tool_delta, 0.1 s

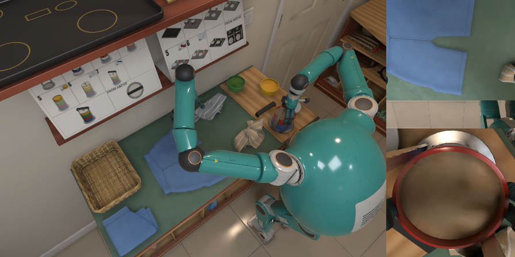R 453 1054 795, 1 100 1, -7 1 -100, 102, tips 0 -60 146, 12 59 147, -12 59 147. L -44 860 656, 1 100 0, 84 0 55, 126, tips 0 75 145, 12 -74 147, -12 -74 147. Base. Camera 1148, -2 83 56, 100 3 0

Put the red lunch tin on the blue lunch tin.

R500500505500500500485t500527500i500478501m500478501 L500500500 B500500500
